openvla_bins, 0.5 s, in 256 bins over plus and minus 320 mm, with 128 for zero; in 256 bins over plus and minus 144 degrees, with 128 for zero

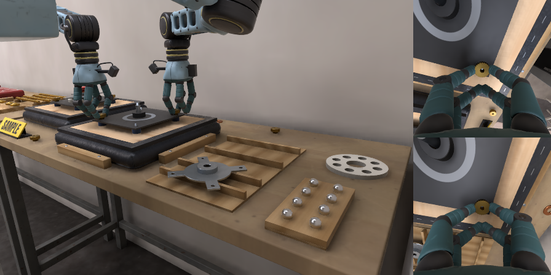R -73 -79 835, 3 95 30, 40 -29 87, 18, tips 17 -17 130, 19 18 131, -19 5 126, -19 -5 127. L -309 -68 824, 4 96 29, -35 29 -89, 17, tips 20 16 130, 19 -17 131, -19 -5 127, -19 5 127. Base. Camera 255, -3 -95 -30

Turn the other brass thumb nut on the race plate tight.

127 128 126 128 144 133 2 128 128 128 128 128 128 128 128 128 128 128 128 130 127 131 129 151 135 5 128 128 128 128 128 128 128 128 128 128 128 128 128 128 128
